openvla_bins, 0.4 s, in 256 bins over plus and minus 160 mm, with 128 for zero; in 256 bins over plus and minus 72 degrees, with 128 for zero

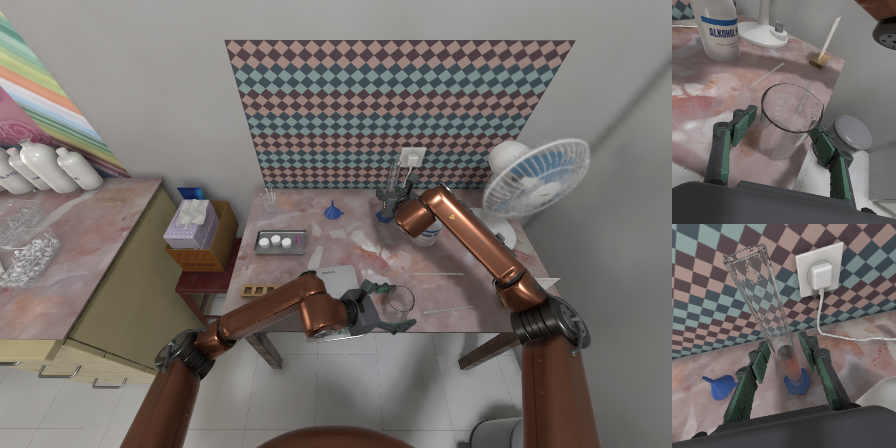R 180 -111 888, -3 -37 93, 100 -3 3, 52. L 175 225 727, 80 9 60, 36 73 -59, 92. Camera 748, 0 -63 -78

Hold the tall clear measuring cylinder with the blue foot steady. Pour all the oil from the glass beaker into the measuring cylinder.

130 141 83 128 128 128 122 93 122 100 128 128 128 194
